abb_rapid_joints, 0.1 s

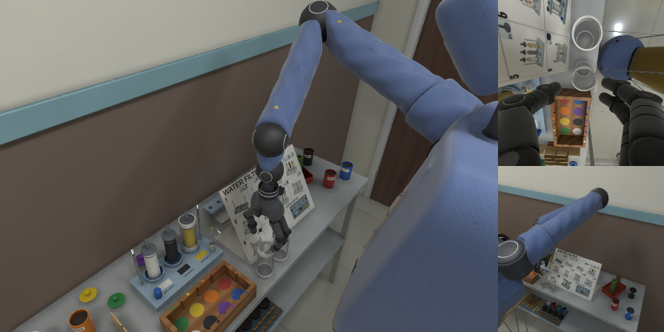R joints 109 16 -120 134 -60 -3 20, 485 -8 1037, 0 1 -100, -100 -4 0, 70, tips 0 -47 177, 15 46 178, -15 45 178. Torso joints 845. Base. Camera 51 558 1822, 54 -60 -58, -74 -68 2
MoveAbsJ [109.1,15.9,-119.9,133.7,-59.8,-3.1,20.1], vmax, fine, tool0;
g_MoveTo 69.8;
Set_thumb [0.0,-46.9,176.7];
Set_index [15.2,45.5,178.0];
Set_middle [-15.2,45.3,178.2];
Set_torso [845.0];
Set_base [0.0,0.0,0.0];

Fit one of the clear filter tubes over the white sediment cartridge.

MoveAbsJ [108.8,16.1,-120.1,134.4,-59.9,-3.4,20.4], vmax, fine, tool0;
g_MoveTo 70.4;
Set_thumb [0.0,-47.2,176.8];
Set_index [15.2,45.9,178.1];
Set_middle [-15.2,45.4,178.2];
Set_base [-0.1,-0.1,0.0];
